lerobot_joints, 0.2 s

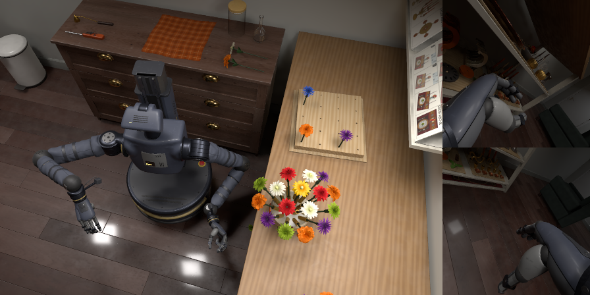R joints 91 70 -66 128 -93 77 -150, 442 -220 591, 0 -1 -100, 87 49 0, 96, tips 15 -12 123, 21 106 124, 4 106 125, -13 107 122, -28 104 102. L joints -22 42 -18 118 108 54 14, 473 339 398, 96 -27 6, -27 -96 -4, 28, tips 15 -25 124, 24 -68 126, 6 -68 125, -10 -40 66, -21 -39 60. Torso joints 169. Base. Camera 932 438 2076, -53 -6 -84, -10 100 -1
{"right_j1.pos": 91.0, "right_j2.pos": 70.1, "right_j3.pos": -66.3, "right_j4.pos": 128.1, "right_j5.pos": -92.7, "right_j6.pos": 77.1, "right_j7.pos": -150.0, "right_grip.pos": 100, "right_thumb_x.pos": 15.0, "right_thumb_y.pos": -12.1, "right_thumb_z.pos": 123.1, "right_index_x.pos": 21.1, "right_index_y.pos": 105.7, "right_index_z.pos": 124.2, "right_middle_x.pos": 4.0, "right_middle_y.pos": 106.3, "right_middle_z.pos": 125.3, "right_ring_x.pos": -12.5, "right_ring_y.pos": 106.7, "right_ring_z.pos": 121.6, "right_little_x.pos": -28.1, "right_little_y.pos": 104.4, "right_little_z.pos": 102.2, "left_j1.pos": -22.0, "left_j2.pos": 42.3, "left_j3.pos": -17.7, "left_j4.pos": 118.4, "left_j5.pos": 107.6, "left_j6.pos": 54.3, "left_j7.pos": 14.4, "left_grip.pos": 29, "left_thumb_x.pos": 15.3, "left_thumb_y.pos": -25.2, "left_thumb_z.pos": 124.1, "left_index_x.pos": 24.0, "left_index_y.pos": -68.2, "left_index_z.pos": 125.9, "left_middle_x.pos": 6.4, "left_middle_y.pos": -68.2, "left_middle_z.pos": 125.3, "left_ring_x.pos": -9.7, "left_ring_y.pos": -40.0, "left_ring_z.pos": 66.1, "left_little_x.pos": -21.0, "left_little_y.pos": -38.9, "left_little_z.pos": 59.5, "t1.pos": 169.3, "forward.pos": 0.0, "left.pos": 0.0, "turn_left.pos": 0.0}

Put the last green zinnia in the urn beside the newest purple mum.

{"right_j1.pos": 90.9, "right_j2.pos": 70.1, "right_j3.pos": -66.3, "right_j4.pos": 128.2, "right_j5.pos": -92.8, "right_j6.pos": 77.0, "right_j7.pos": -150.0, "right_grip.pos": 100, "right_thumb_x.pos": 14.9, "right_thumb_y.pos": -12.0, "right_thumb_z.pos": 123.1, "right_index_x.pos": 21.1, "right_index_y.pos": 105.6, "right_index_z.pos": 124.3, "right_middle_x.pos": 3.9, "right_middle_y.pos": 106.3, "right_middle_z.pos": 125.3, "right_ring_x.pos": -12.6, "right_ring_y.pos": 106.7, "right_ring_z.pos": 121.6, "right_little_x.pos": -28.2, "right_little_y.pos": 104.3, "right_little_z.pos": 102.2, "left_j1.pos": -24.2, "left_j2.pos": 43.6, "left_j3.pos": -17.3, "left_j4.pos": 117.0, "left_j5.pos": 103.7, "left_j6.pos": 54.8, "left_j7.pos": 16.7, "left_grip.pos": 29, "left_thumb_x.pos": 15.3, "left_thumb_y.pos": -25.3, "left_thumb_z.pos": 124.0, "left_index_x.pos": 23.8, "left_index_y.pos": -68.7, "left_index_z.pos": 126.0, "left_middle_x.pos": 6.5, "left_middle_y.pos": -68.0, "left_middle_z.pos": 125.3, "left_ring_x.pos": -9.8, "left_ring_y.pos": -40.0, "left_ring_z.pos": 65.6, "left_little_x.pos": -20.7, "left_little_y.pos": -38.9, "left_little_z.pos": 59.5, "t1.pos": 169.4, "forward.pos": 0.0, "left.pos": 0.0, "turn_left.pos": 0.0}
